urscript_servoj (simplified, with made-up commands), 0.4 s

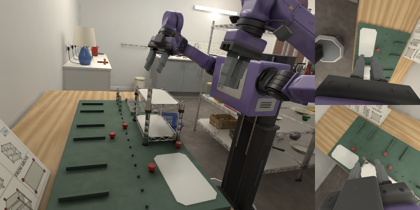R joints 113 6 93 70 -60 -83 46, 576 124 314, 41 40 -82, 71 -71 1, 40. L joints 121 76 95 105 -21 -146 -1, 443 389 323, 21 0 -98, 98 -1 21, 20. Torso joints 674. Base. Camera 771 807 407, -30 -90 -32, -95 28 10
right: servoj([1.9674, 0.1094, 1.6239, 1.2269, -1.0419, -1.4465, 0.8093])
right: rq_move(146)
left: servoj([2.1134, 1.3283, 1.6645, 1.8258, -0.3623, -2.5460, -0.0216])
left: rq_move(201)
set_torso([0.674])
set_base([0.000, 0.000, 0.0000])

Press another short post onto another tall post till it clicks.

right: servoj([1.9129, 0.4014, 1.6494, 1.4237, -0.9812, -1.5087, 0.6674])
left: servoj([2.1109, 1.3297, 1.6655, 1.8270, -0.3656, -2.5434, -0.0244])
